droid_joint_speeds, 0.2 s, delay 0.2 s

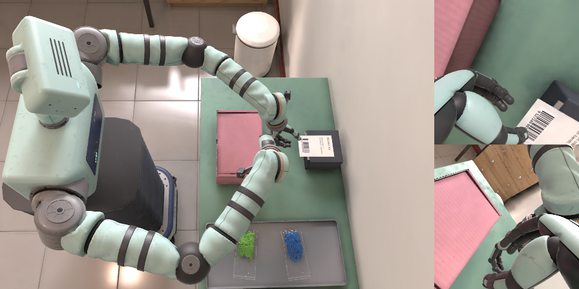R joints 86 40 -62 78 118 -69 -22, 581 -8 188, 17 3 -98, 3 100 3, 40, tips 13 13 104, 18 65 105, 4 66 105. L joints 79 29 -59 61 89 -80 -123, 688 68 98, 82 -26 -51, 53 0 85, 33, tips 12 -16 104, 18 -62 105, 4 -62 105. Torso joints 218. Camera 421 -373 1152, 1 38 -93, 100 -2 1

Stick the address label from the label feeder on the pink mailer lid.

[0.00, 0.00, 0.00, 0.00, 0.00, 0.00, 0.00, 0.50, 0.000, 0.000, 0.000, 0.000, 0.000, 0.000, 0.000, 0.000, 0.000, 0.04, -0.22, 0.01, -0.43, -0.04, 0.14, -0.25, 0.70, 0.000, 0.000, 0.000, 0.000, 0.000, 0.000, 0.000, 0.000, 0.000, 0.000]
